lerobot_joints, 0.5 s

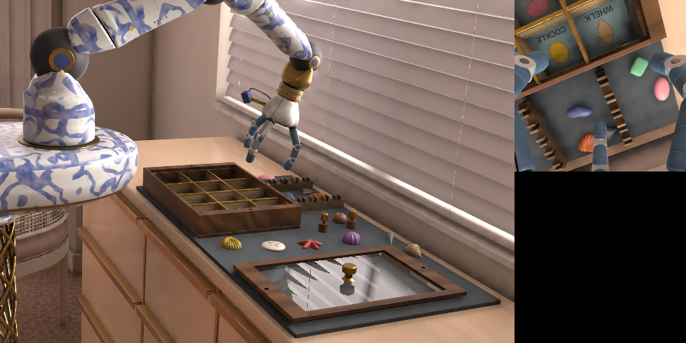R joints 9 56 21 74 -7 68 -29, 559 69 106, -28 16 -95, 77 62 -13, 114, tips 0 -66 147, 56 32 147, -56 32 147. Torso joints 539. Base. Camera -344 -1636 614, 45 85 -27, 89 -44 7
{"j1.pos": 9.4, "j2.pos": 56.4, "j3.pos": 21.0, "j4.pos": 74.1, "j5.pos": -7.2, "j6.pos": 67.7, "j7.pos": -28.8, "grip.pos": 80, "thumb_x.pos": 0.0, "thumb_y.pos": -66.4, "thumb_z.pos": 146.7, "index_x.pos": 55.9, "index_y.pos": 32.1, "index_z.pos": 146.8, "middle_x.pos": -55.6, "middle_y.pos": 32.0, "middle_z.pos": 146.8, "t1.pos": 539.1, "forward.pos": 0.0, "left.pos": 0.0, "turn_left.pos": 0.0}

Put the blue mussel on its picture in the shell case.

{"j1.pos": 11.1, "j2.pos": 56.0, "j3.pos": 22.7, "j4.pos": 75.9, "j5.pos": -11.7, "j6.pos": 63.6, "j7.pos": -40.4, "grip.pos": 56, "thumb_x.pos": 0.0, "thumb_y.pos": -52.9, "thumb_z.pos": 146.7, "index_x.pos": 37.1, "index_y.pos": 21.0, "index_z.pos": 144.7, "middle_x.pos": -37.0, "middle_y.pos": 20.9, "middle_z.pos": 144.7, "t1.pos": 539.1, "forward.pos": 0.0, "left.pos": 0.0, "turn_left.pos": 0.0}
